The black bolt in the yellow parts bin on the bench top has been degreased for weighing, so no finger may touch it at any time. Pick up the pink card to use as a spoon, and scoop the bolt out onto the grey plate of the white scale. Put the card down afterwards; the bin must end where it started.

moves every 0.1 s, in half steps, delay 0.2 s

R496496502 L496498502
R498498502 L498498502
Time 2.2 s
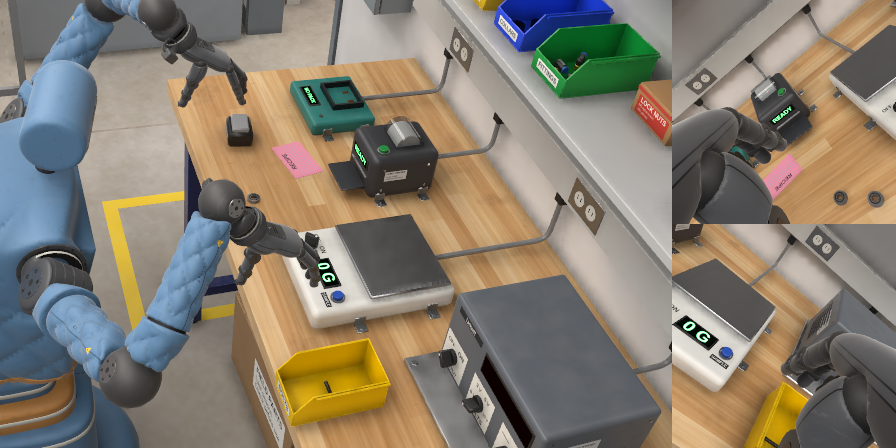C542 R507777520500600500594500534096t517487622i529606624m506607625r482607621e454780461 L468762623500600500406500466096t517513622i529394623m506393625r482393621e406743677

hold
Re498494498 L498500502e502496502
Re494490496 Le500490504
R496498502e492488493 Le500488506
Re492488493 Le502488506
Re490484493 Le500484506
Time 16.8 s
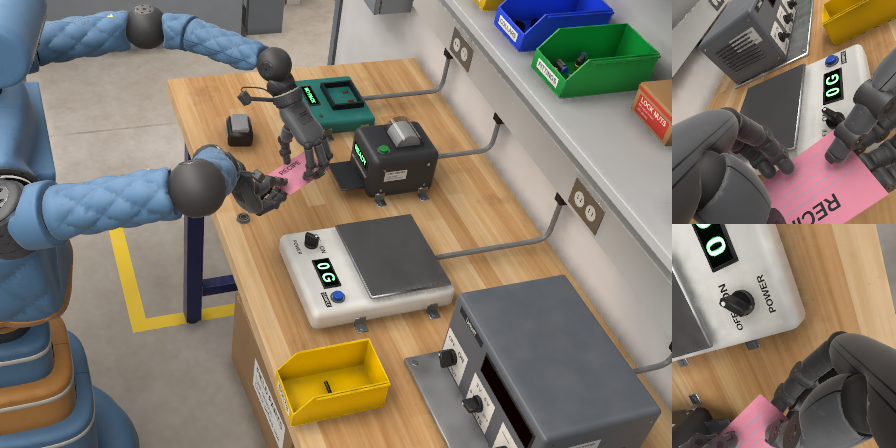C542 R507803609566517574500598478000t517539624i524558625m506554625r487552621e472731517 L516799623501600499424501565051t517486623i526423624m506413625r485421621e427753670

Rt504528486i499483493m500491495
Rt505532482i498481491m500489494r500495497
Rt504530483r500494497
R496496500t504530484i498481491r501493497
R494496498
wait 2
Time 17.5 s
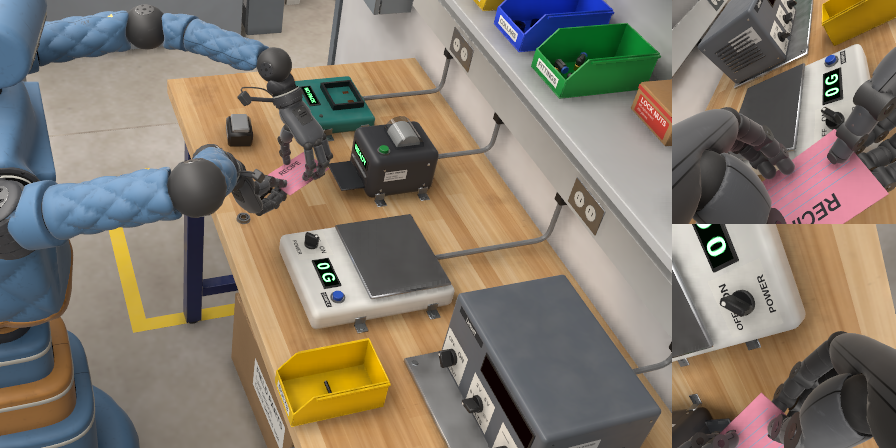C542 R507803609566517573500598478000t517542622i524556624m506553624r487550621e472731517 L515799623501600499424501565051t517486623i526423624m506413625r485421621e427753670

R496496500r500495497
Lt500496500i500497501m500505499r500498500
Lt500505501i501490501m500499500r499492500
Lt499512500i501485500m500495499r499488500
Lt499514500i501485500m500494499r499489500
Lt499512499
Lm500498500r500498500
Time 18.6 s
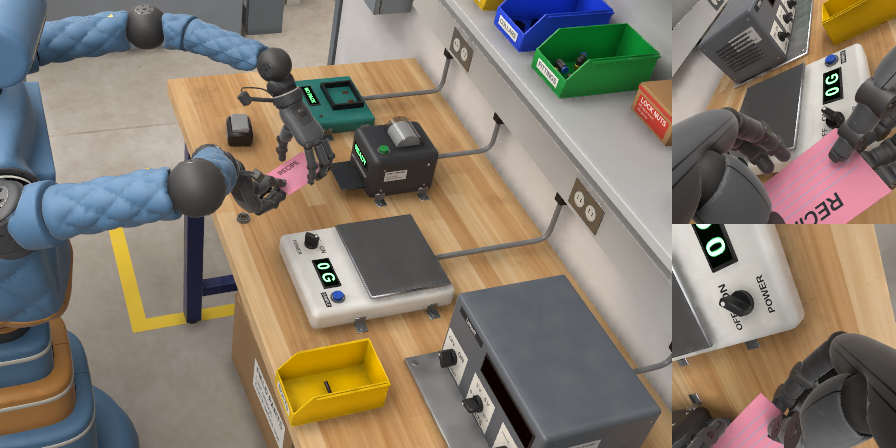C542 R507803609566517574500598478000t517542622i524556624m506553624r487550621e472731517 L516799623501600500424501565077t516501623i528407625m506407625r483407621e427753670

R496494478498504504500 L493442512
R496492452495506508500e499506458 L488430525
R496488423491510511500e495504433 L478428547
R493486399489514513500e488504419 L471434564
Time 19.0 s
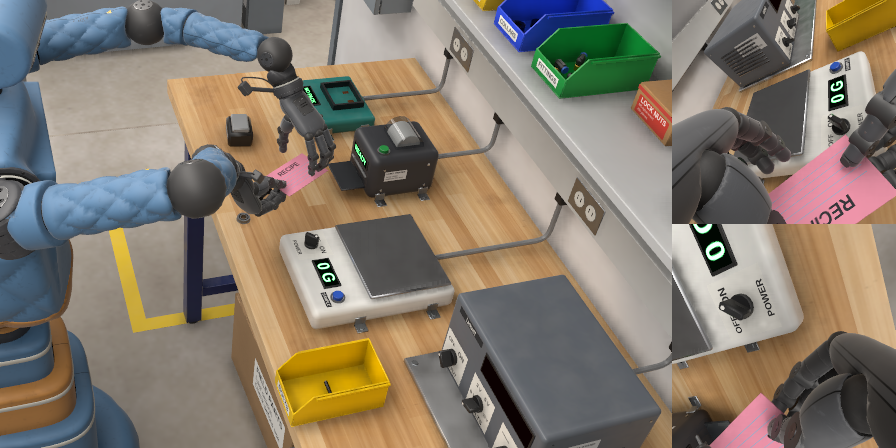C542 R507803607566518573498597477000t517542622i524556624m506553624r487550621e471730516 L515792624501600500424501565076t516500624i528407625m506407625r483407621e427749671

R494484391489516515500e479496408 L468436576
R494484387487516517500e475508406 L468440578
R494484387487516517500e471514410 L473450566
R496484385487518515500e466512417 L480462551
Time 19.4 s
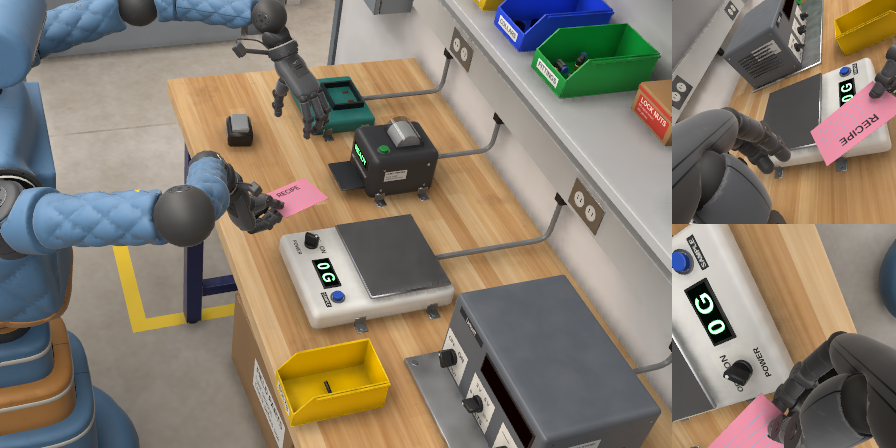C542 R506801586571530564486595471000t517542622i524556624m506553624r487550621e468730497 L510777637501600500424501565076t516500624i528407625m506407625r483407621e421743679

R496484385487518515500e464522421 L488478527
R496484385487516517500e460526423 L493492508
R498486386487516517500e457520433
R498486390487516517500
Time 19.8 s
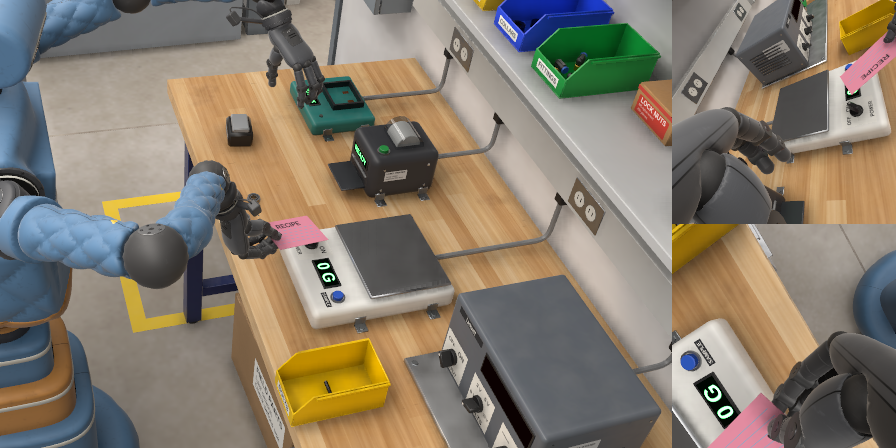C542 R506798561573544552471589465000t517542622i524556624m506553624r487550621e461734477 L506769649501600499424501565076t516500624i528407625m506407625r483407621e417740684

R500488396489516515500e462534447
R503490400491514515500 L496498502
R507494402491514515500
R507494404493514516500
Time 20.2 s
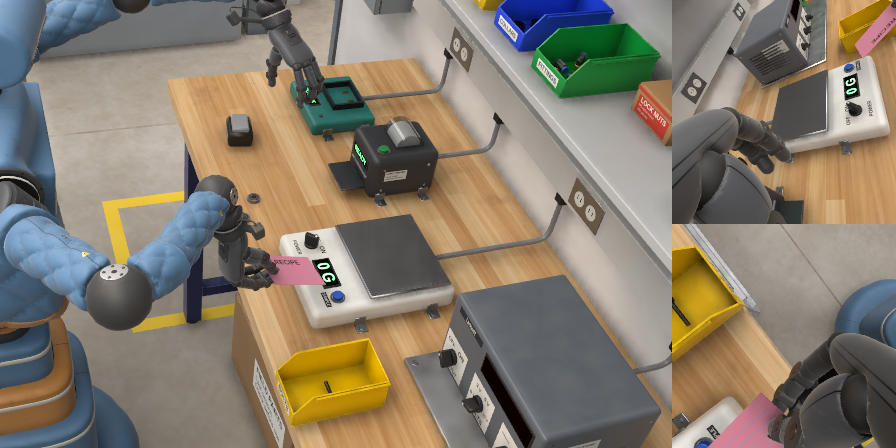C542 R505796536572558539456581461000t517542622i524556624m506553624r487550621e450740462 L506769648501600500424501565076t516500624i528407625m506407625r483407621e417740684

R507494406493512516500
R507492406493512514500
R507492408493512514500
R507494412493512514500
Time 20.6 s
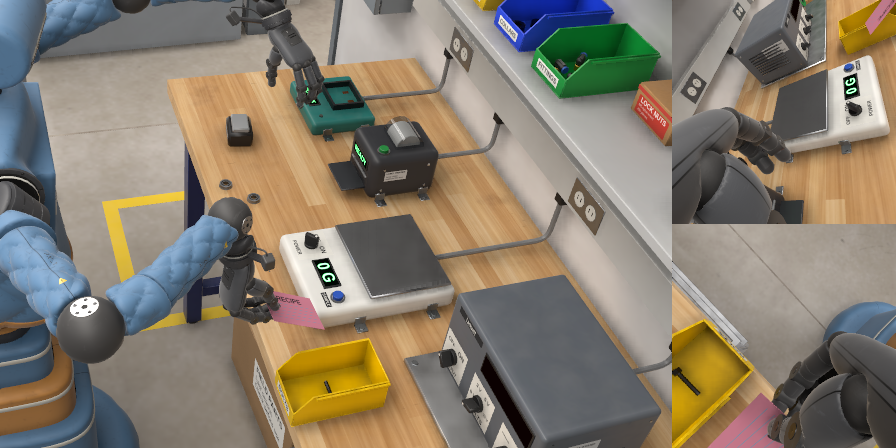C542 R507796511566569528441571462000t517542622i524556624m506553624r487550621e440748452 L506769649501600500424501565076t516500624i528407625m506407625r483407621e417740684

R505496430493510512500
R502496448495506508500
R500496472498504504500
hold
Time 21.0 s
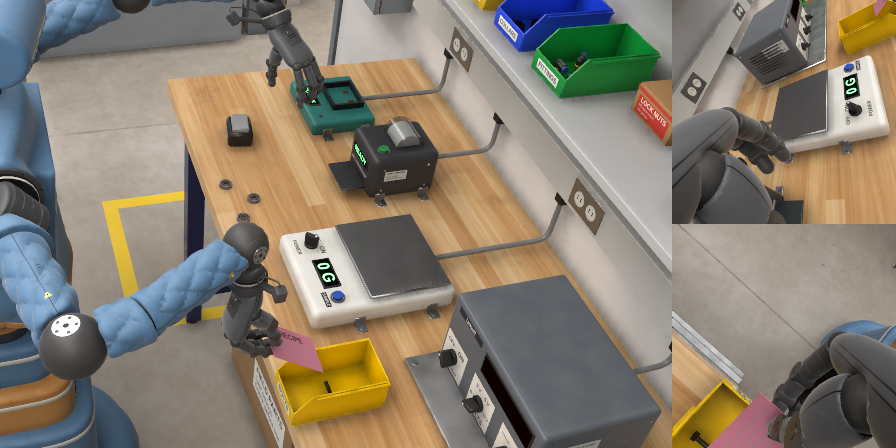C542 R509795495562576521432564464000t517542622i524556624m506553624r487550621e437751450 L506769648501600500424501565076t516500624i528407625m506407625r483407621e417740684

hold
R496496502498500500500
hold
R500508502
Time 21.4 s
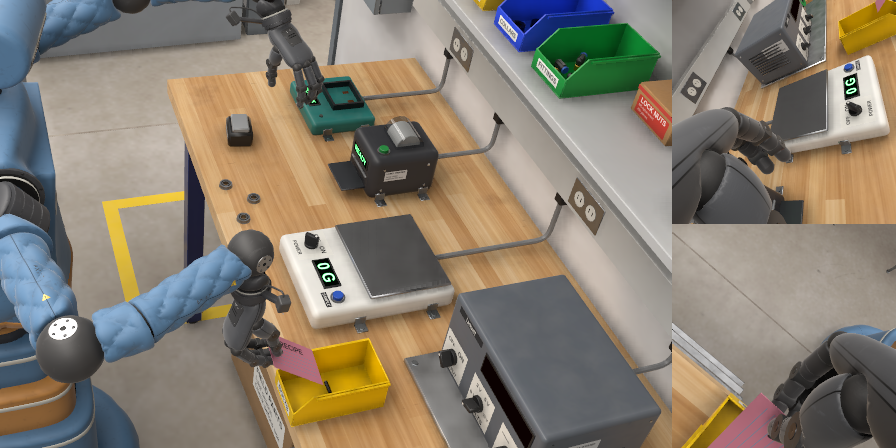C542 R509795491560577519431563465000t517542622i524556624m506553624r487550621e437752449 L506769649501600500424501565076t516500624i528407625m506407625r483407621e417740684

R504530504496500498500
R504550502494498496500t505529484
R506562502494498496500
R506562502496498496500
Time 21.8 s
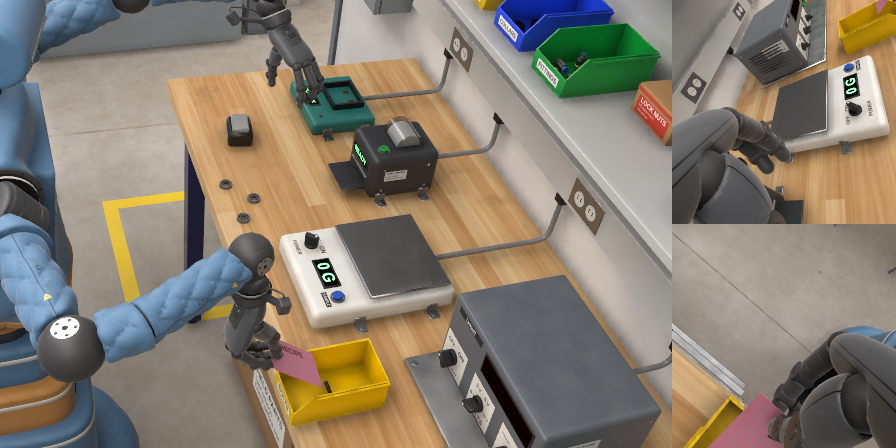C542 R510800491561577517431562463000t517542622i524556624m506553624r487550621e437752449 L506769649501600500424501565076t516500624i528407625m506407625r483407621e417740684

R502550502
R500536502498500498500
R498526502
R500520502
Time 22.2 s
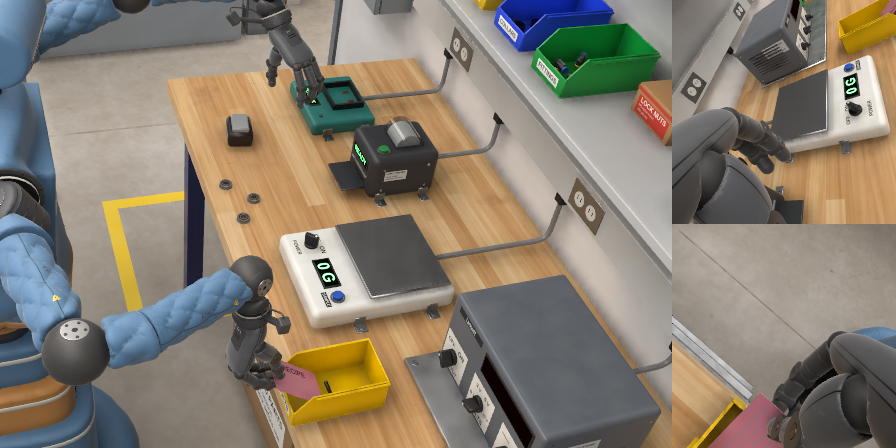C542 R512813491562576516433563461000t517542622i524556624m506553624r487550621e439754450 L506769648501600500424501565076t516500624i528407625m506407625r483407621e417740684

R506512504
R518504507
R529500512
R537500513500500498500
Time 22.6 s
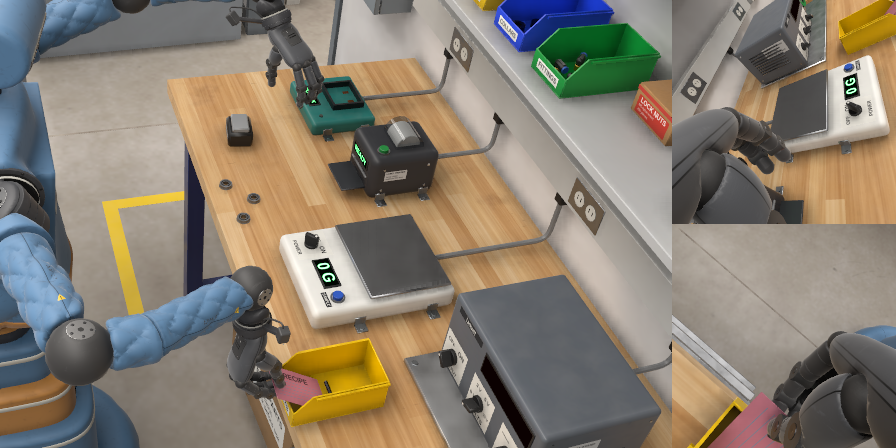C542 R513817491563576516433563460000t517542622i524556624m506553624r487550621e440754451 L506769648501600500424501565076t516500624i528407625m506407625r483407621e417740684

R539498515
R539498515502500496500
R539498515
R537500513
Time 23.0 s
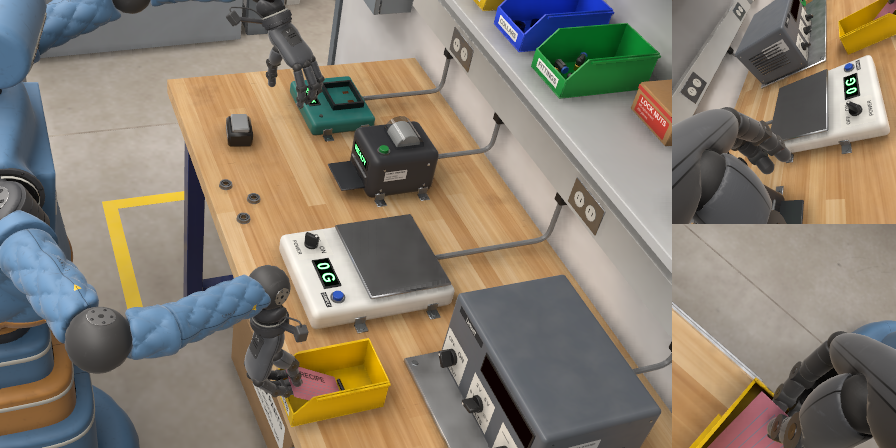C542 R521818494563576516434564461000t517542622i524556624m506553624r487550621e446752455 L506769649501600500424501565076t516500624i528407625m506407625r483407621e417740684

R531500512500498496500
R523500510500500494500
R516500507
R510498505502500498500
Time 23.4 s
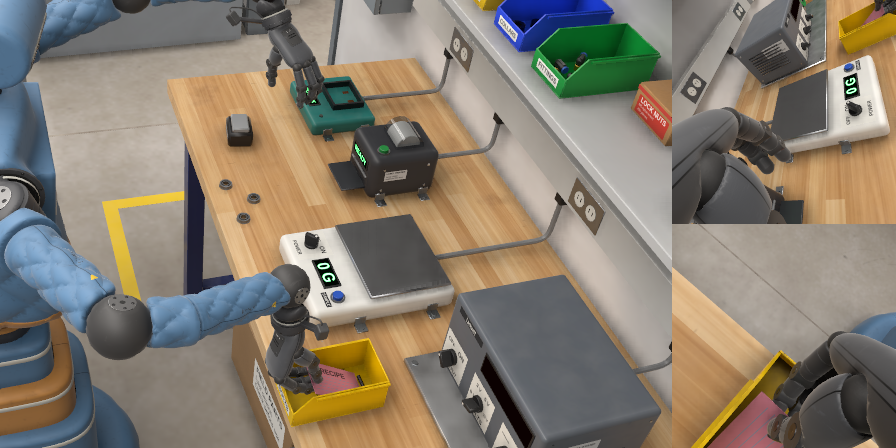C542 R530819497566574517436566461000t517542622i524556624m506553624r487550621e452751461 L506769649501600500424501565076t516500624i528407625m506407625r483407621e417740684

hold
hold
hold
hold
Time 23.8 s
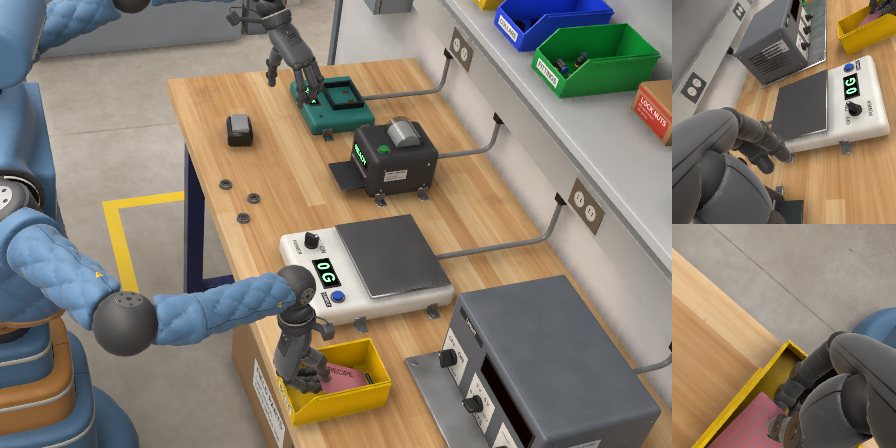C542 R532819498567572518437567462000t517542622i524556624m506553624r487550621e453751462 L506769649501600500424501565076t516500624i528407625m506407625r483407621e417740684

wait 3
R498496502t506528485r499508501
Rr499509501
Rm500489494r499515505
R496496502r499515504
Rr499515503
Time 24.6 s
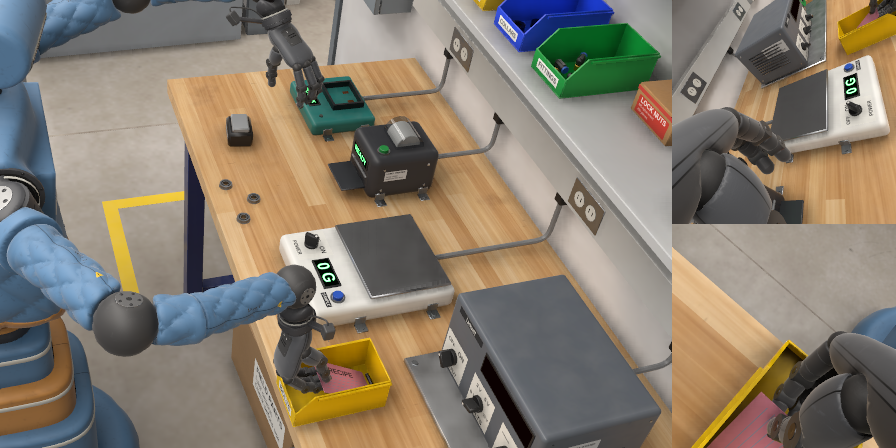C542 R533819498567572518437567462000t518542622i524556624m506553624r487556621e453751462 L506769649501600500424501565076t516500624i528407625m506407625r483407621e417740684

Rr499516502
Rr499516501
Rt505528485r499516500
Rr499516499
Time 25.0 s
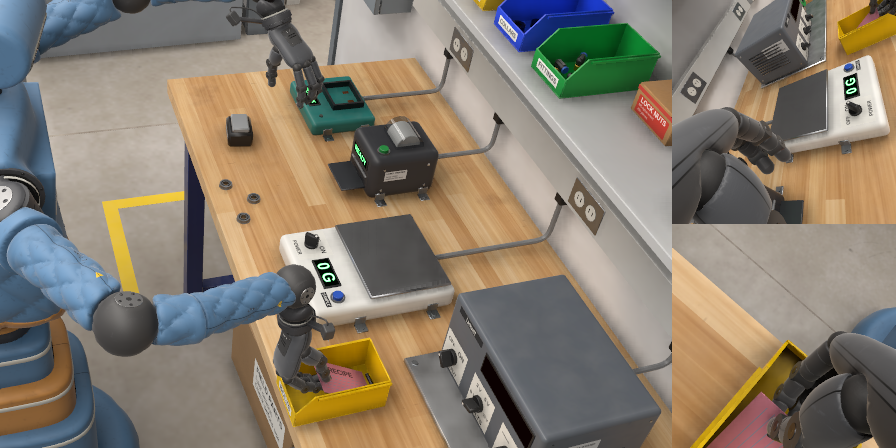C542 R532819498567572518437567462000t518542622i524556624m506553624r485575626e453751462 L506769648501600500424501565076t516500624i528407625m506407625r483407621e417740684

hold
hold
Rr499509497
Rr499509497
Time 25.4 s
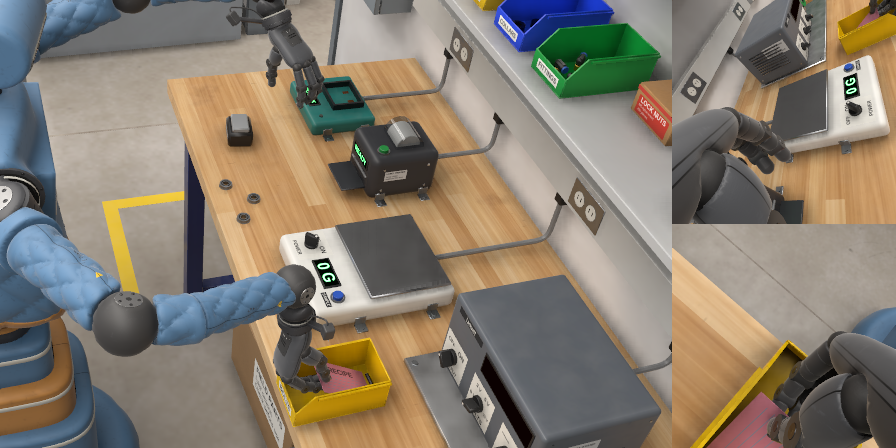C542 R532819498567572518437567462000t518542622i524556624m506553624r483594626e453751462 L506769648501600500424501565076t516500624i528407625m506407625r483407621e417740684

Rr499509497
Rr499510496
Rr499510496
Rr499510496
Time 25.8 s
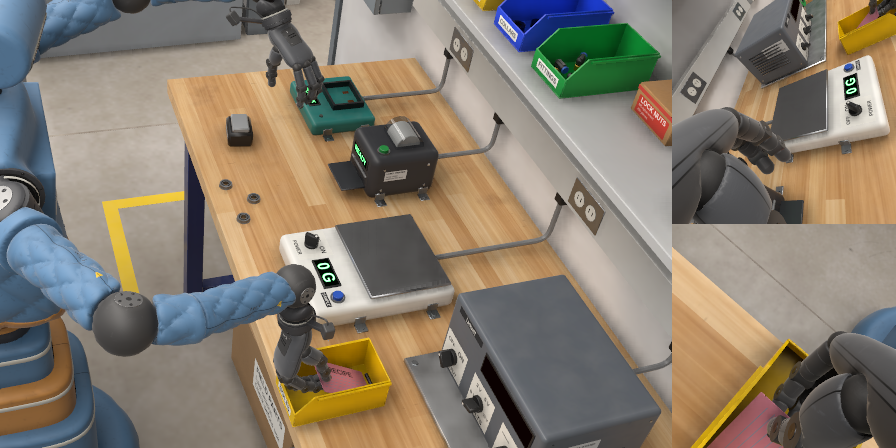C542 R533819498567572518437568462000t518542622i524556624m506553624r483601624e453751462 L506769649501600500424501565076t516500624i528407625m506407625r483407621e417740684

Rr499511495
hold
hold
hold
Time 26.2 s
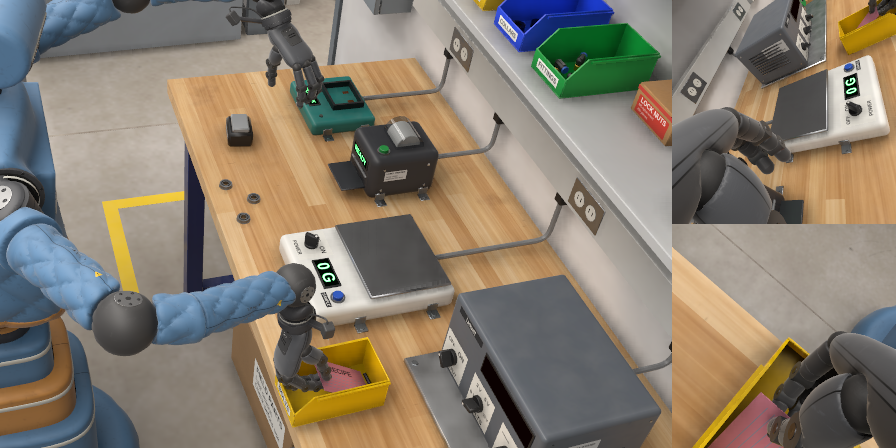C542 R533818498567572518437568462000t518542622i524556624m506553624r482604622e453751462 L506769649501600500424501565076t516500624i528407625m506407625r483407621e417740684

Rr500503500
Rr500502501
Rr500501501
hold
Rr500499500
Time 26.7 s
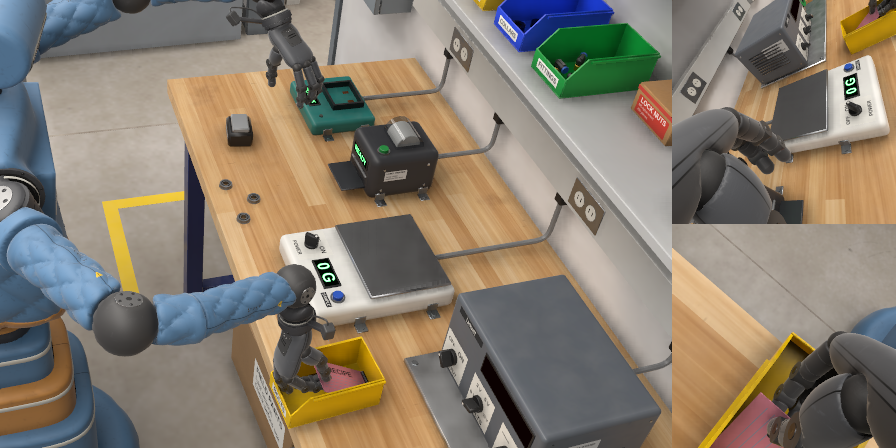C542 R532819498566573518437567462000t518542622i524556624m506553624r481614619e453751462 L506769648501600500424501565076t516500624i528407625m506407625r483407621e417740684

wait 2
R496498502503502492500t502512495i500497499m500501500r501492501
R492500501507504486500t501508497i500495498m500497499r501486501
R488500499509504485500t502520491i499487495m500493497r502483501
R488498499511504481500t504529484i498481491m500488494r502483500
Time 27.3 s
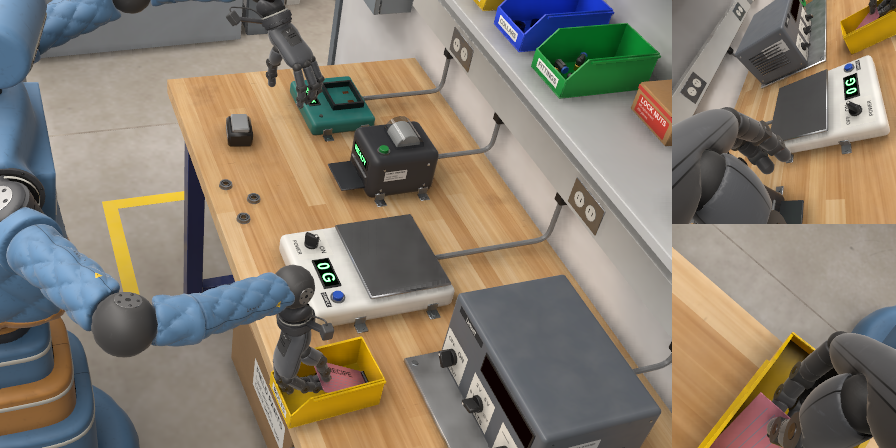C542 R532819498568571518438569463000t518542622i524556624m506554624r482611620e452751461 L506769649501600500424501565076t516500624i528407625m506407625r483407621e417740684

R490496501512506479500r502483500
R490496503512506479500r502483500
R492496501512504479500m500488494r501486501
R492494501512504477500i499483492r502483500
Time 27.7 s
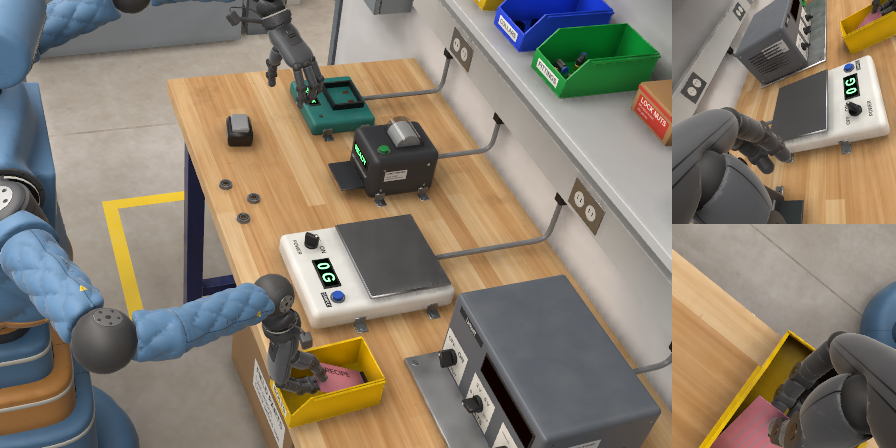C542 R531819498579557521449581472000t517542622i524555624m506554625r484586621e445755454 L506769649501600500424501565076t516500624i528407625m506407625r483407621e417740684

R492492501512502475500r502482500
R492490501512502475500r502481499
R494490500510502473500r502483500
R494488500508500471500
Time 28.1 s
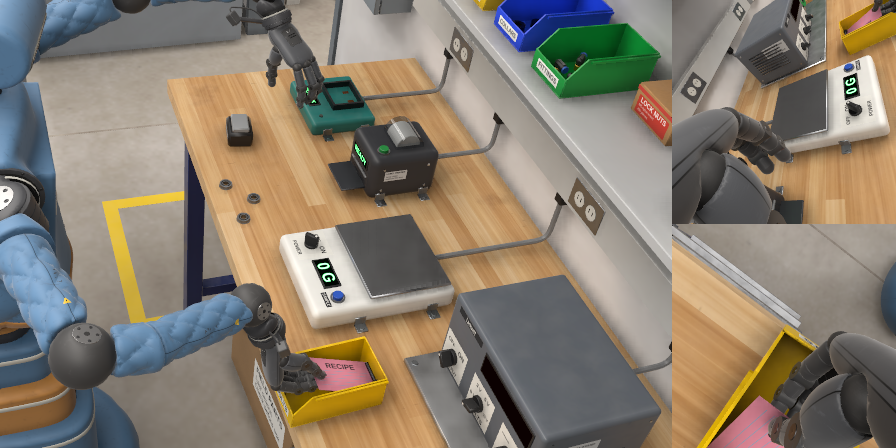C542 R530818498588542523461590480000t517543622i524555624m506555625r486567621e439757450 L506769649501600500424501565076t516500624i528407625m506407625r483407621e417740684

R494490500508500471500
R496488500508500471500r501493497
R496486500508500471500
R496482502508500473500
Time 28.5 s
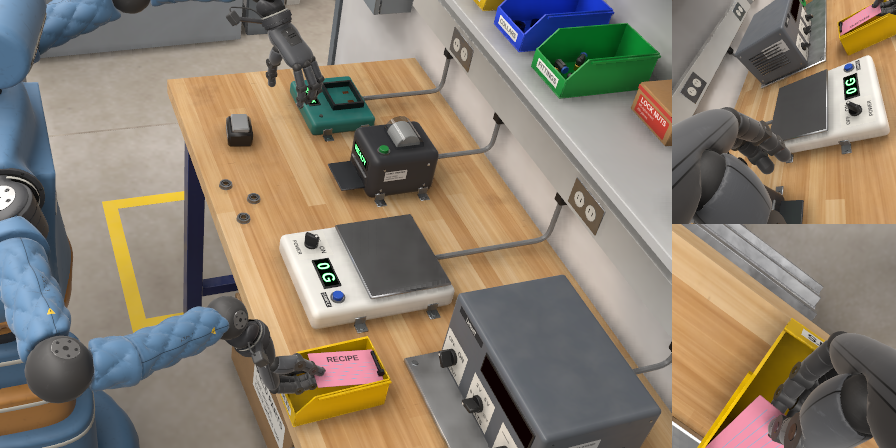C542 R530815498595518525484598488000t517542622i524555624m506554625r487553622e431761446 L506769649501600500424501565076t516500624i528407625m506407625r483407621e417740684

R494472502505498480500
R492460499501498490500
R492458497500500496500
R492464499
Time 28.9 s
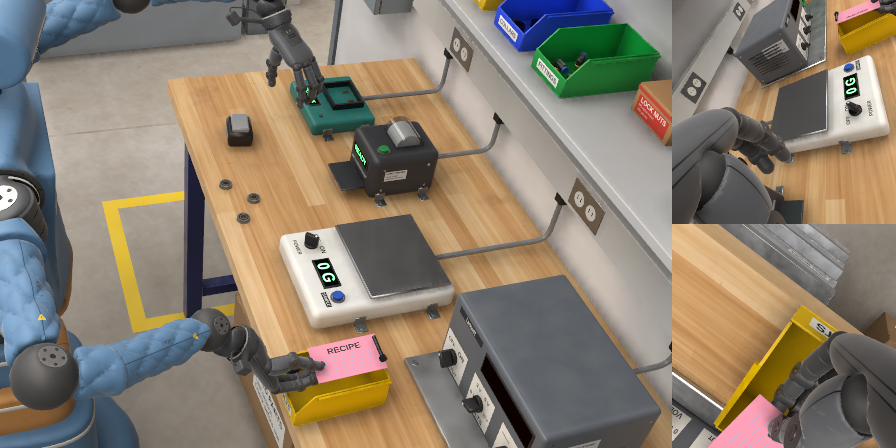C542 R529812498597501526500600493000t517542622i524556624m506553624r487551621e427762444 L506769649501600500424501565076t516500624i528407625m506407625r483407621e417740684

R496478500
hold
R498496502
hold
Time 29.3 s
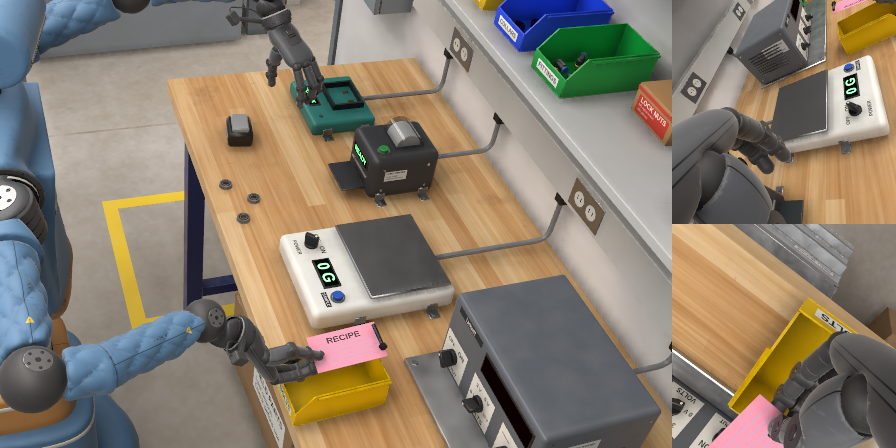C542 R528805498597500526502600493000t517542622i524556624m506553624r487551621e424762443 L506769649501600500424501565076t516500624i528407625m506407625r483407621e417740684

R498494506
R500488524496500500500
R505482546494500502500t506529485r500497499
R509478567492500501500
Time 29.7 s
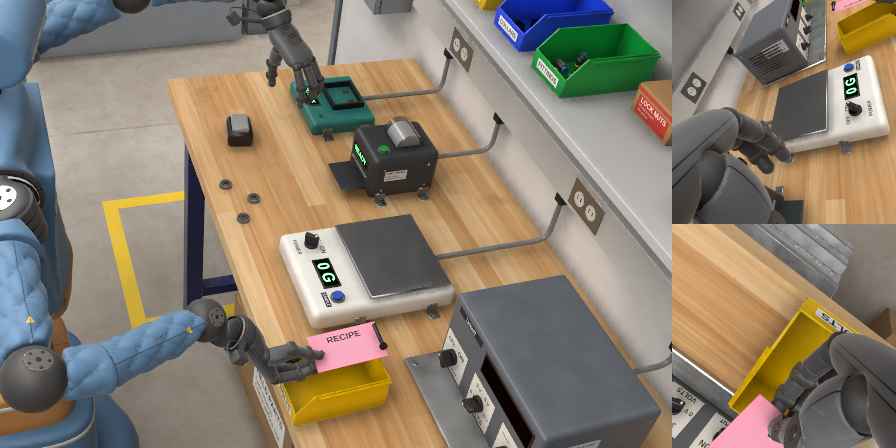C542 R528805498597500526502600493000t517542622i524556624m506553624r487551621e425762443 L506769648501600500424501565076t516500624i528407625m506407625r483407621e417740684

R512476579492500501500
R514482587492500503500e584470550
R513492591494498504500e586466561
R515496595498498504500
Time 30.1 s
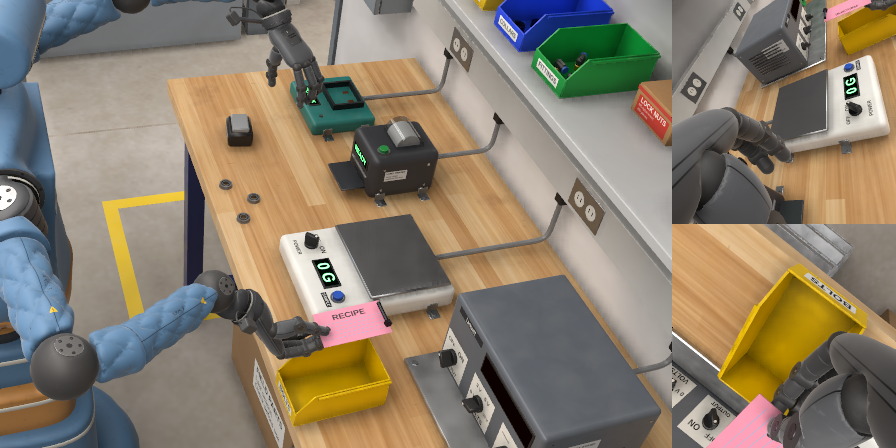C542 R531801514597503526500599487000t518542622i524556624m506553624r487551621e441757452 L506769649501600500424501565076t516500624i528407625m506407625r483407621e417740684

R515504595498498504500
R515504597498498504500
R513506597500498504500
R513504595500498504500 L496496500
